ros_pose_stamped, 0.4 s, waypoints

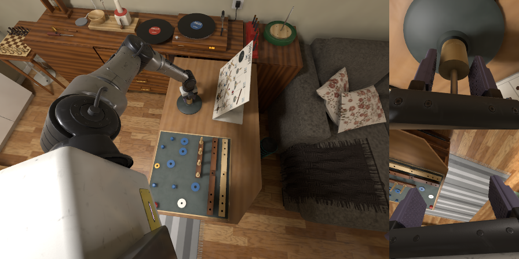R 546 -251 513, 0 0 -100, 0 -100 0, 94. L 381 580 69, 0 0 -100, 100 -4 0, 49. Base. Head 66 68. Camera 183 52 907, 16 35 -92, 91 -41 0
right_pose: {position: {x: 0.5457, y: -0.2513, z: 0.5134}, orientation: {x: 1.000, y: 0.000, z: 0.000, w: 0.000}}
right_gripper: {position: 0.0940}
left_pose: {position: {x: 0.3810, y: 0.5796, z: 0.0692}, orientation: {x: -0.721, y: -0.693, z: -0.002, w: 0.000}}
left_gripper: {position: 0.0488}
base: {forward: 0.0000, left: 0.0000, turn_left: 0.000}
head: {pan: 1.150, tilt: 1.181}

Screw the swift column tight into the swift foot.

right_pose: {position: {x: 0.5452, y: -0.2520, z: 0.5132}, orientation: {x: 1.000, y: 0.000, z: 0.000, w: 0.000}}
left_pose: {position: {x: 0.3809, y: 0.5796, z: 0.0685}, orientation: {x: -0.350, y: -0.937, z: -0.002, w: 0.001}}
base: {forward: 0.0000, left: 0.0001, turn_left: 0.000}
head: {pan: 1.149, tilt: 1.181}
